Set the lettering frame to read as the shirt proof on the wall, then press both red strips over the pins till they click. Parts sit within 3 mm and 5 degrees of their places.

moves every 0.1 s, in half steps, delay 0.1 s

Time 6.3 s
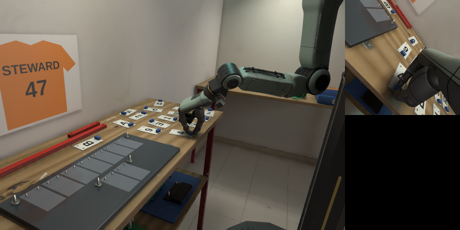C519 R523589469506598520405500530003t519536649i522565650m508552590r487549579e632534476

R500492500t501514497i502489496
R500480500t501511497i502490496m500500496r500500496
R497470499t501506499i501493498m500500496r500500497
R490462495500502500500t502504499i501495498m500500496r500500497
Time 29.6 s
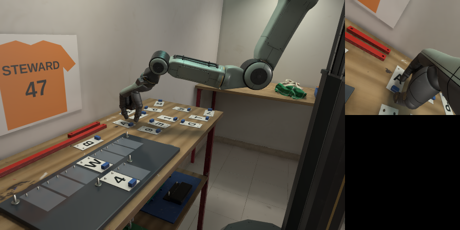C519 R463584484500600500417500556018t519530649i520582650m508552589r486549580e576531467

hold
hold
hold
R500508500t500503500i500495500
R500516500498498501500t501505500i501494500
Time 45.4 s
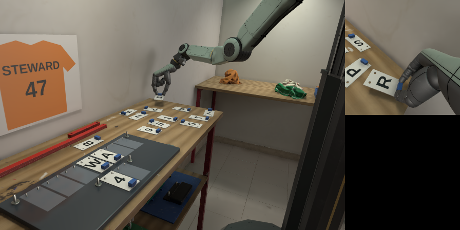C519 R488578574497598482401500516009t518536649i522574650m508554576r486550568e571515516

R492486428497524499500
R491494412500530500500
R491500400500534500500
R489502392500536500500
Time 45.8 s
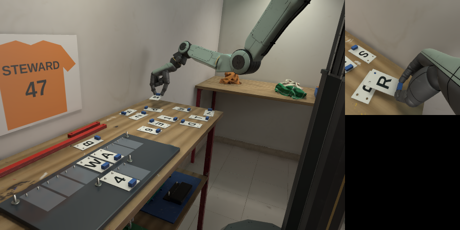C519 R486575558494598482406500534009t518536649i522574650m508554576r486551567e578525499

R489502388500538500500
R490500390498538501500
R490500394498538501500
R489500397498536501500
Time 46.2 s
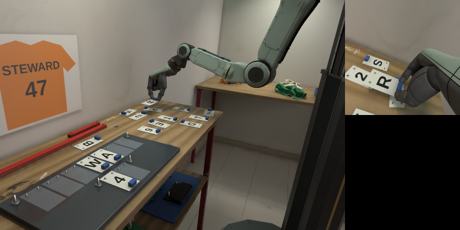C519 R483575534489598485420500560009t518536649i522574650m508554576r486551567e587533480

R488500395498536501500
R490502394499536498500
R489502397499536498500
R489500397497536499500
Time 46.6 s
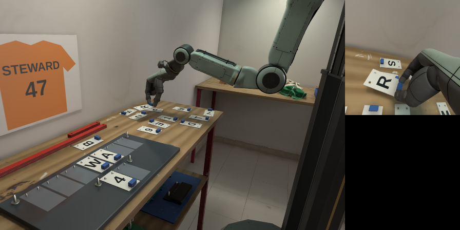C519 R481575511485598489439500580009t518536649i522574650m508554576r486551567e593535471

R488500395498538501500
R488500391500538500500
R487500386499538498500
R486500380497542499500
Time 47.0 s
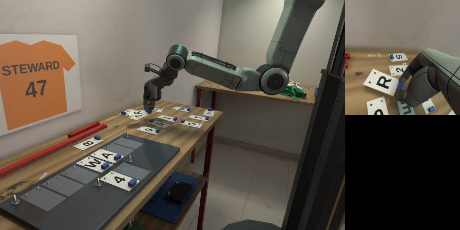C519 R479575488481598494465499594009t518536649i522574650m508554576r486551567e589534465

R485502374496544498500
R484502369496544498500
R484500369498546497500
R485500378498542497500
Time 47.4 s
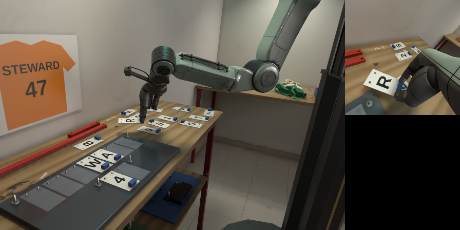C519 R476575461480598500497499600009t518536649i522574650m508554576r486551567e575530455

R486498392496536498500
R488500402496534498500
R490500413496532498500
R490500422497528499500
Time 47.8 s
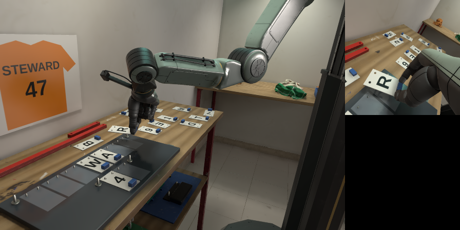C519 R473575436481598506526499597009t518536649i522574650m508554576r486551567e557519440

R491508438497522499500
R493520457498514497500
R498524480498508497500
R500520496
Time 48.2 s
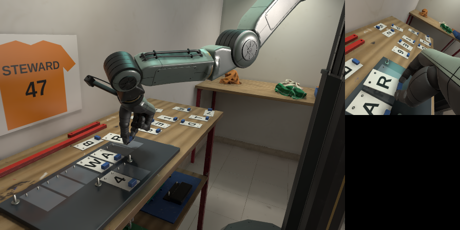C519 R472578422483598509542499591009t518536649i522574650m508554576r486551567e546506430

R500512500
hold
Rt504513497i501490497
hold
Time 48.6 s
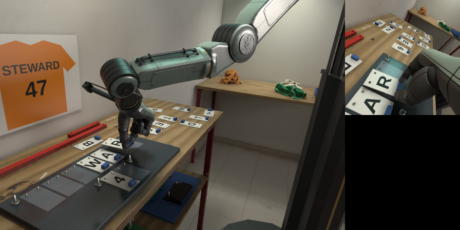C519 R472581422483598508543500590009t518536649i522574650m508554576r486551567e544504429

Rr499499503
hold
hold
Rt503513496r500499502
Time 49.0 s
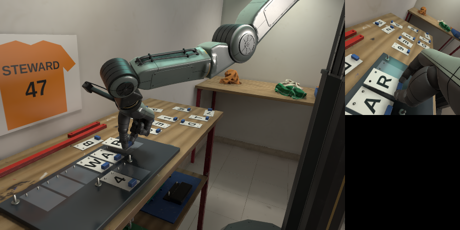C519 R472581422483598508543500590009t519536649i522574649m508554576r486550570e544504429

hold
hold
Rr501499501
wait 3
R498504501498508497500
R497508499497516495500
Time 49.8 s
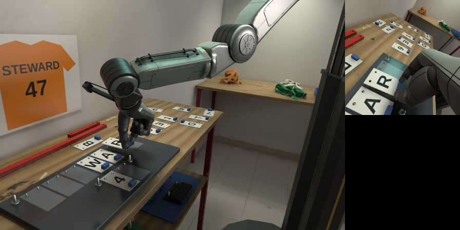C519 R472581422483598508543500590010t519535649i522574649m508554576r487549572e544504429

R497508499498512497500
R500510500
R503510501
R502510499
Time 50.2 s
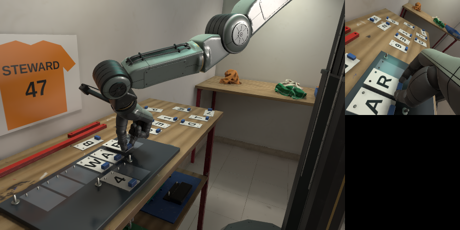C519 R471583422486599508550500587010t519535649i521574649m508554576r487549572e539498427

R500512500
R498512501
Rr500499501
hold
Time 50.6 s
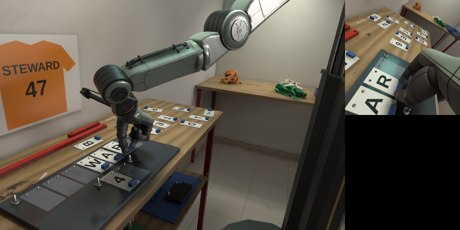C519 R471585422486599508550500587007t520537648i522573649m508554576r487549572e537496426

Rr500499501
Rr500499501
Rt501508498i501493498
Rt500503499i500497499
Rt500499500i500501500r500501499
hold
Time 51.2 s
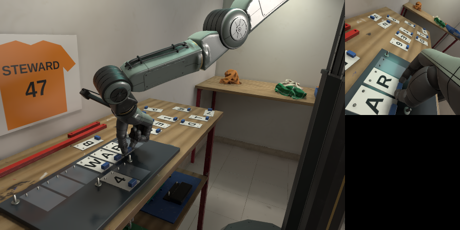C519 R471585422486599508550500587008t519537648i521574649m508554576r487547574e537495426

Rt500499500i500501500
Ri500501500
Rt501497500i500503500
Rt501496500
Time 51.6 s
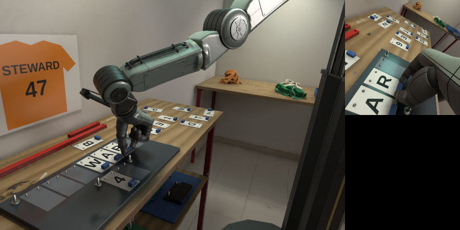C519 R471585422486599508550500587010t519535648i521576650m508554576r487548573e537495426

hold
Rt500498500i499502500m500499504r500500502
Ri499502500m500499507r500500504
R500498500i499503500m500500507r500500505
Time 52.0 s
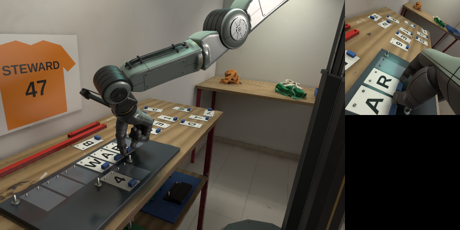C519 R471585422486599508550500587015t520532648i521578650m508554577r487548573e537495426

R500496500m500500503r500501504
R500492500t500499500m500498505r500501503
R502486499m500498505
R502476499m500500506r500500501
